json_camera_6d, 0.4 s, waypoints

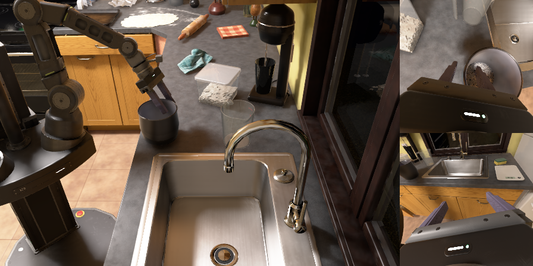R -558 263 816, 89 24 40, 24 49 -84, 110. L -122 -102 1374, 51 79 34, -39 57 -72, 52. Camera 1758, -4 -80 -60
{"right": {"position": [-0.558, 0.263, 0.816], "rotation": [0.397, -0.836, -0.379, 0.241, 0.493, -0.836], "gripper": 0.110}, "left": {"position": [-0.122, -0.102, 1.374], "rotation": [0.763, -0.239, -0.601, -0.394, 0.565, -0.725], "gripper": 0.052}}

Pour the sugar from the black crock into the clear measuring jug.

{"right": {"position": [-0.558, 0.263, 0.816], "rotation": [0.397, -0.836, -0.378, 0.241, 0.493, -0.836], "gripper": 0.110}, "left": {"position": [-0.111, -0.079, 1.386], "rotation": [0.761, -0.250, -0.598, -0.386, 0.567, -0.728], "gripper": 0.020}}
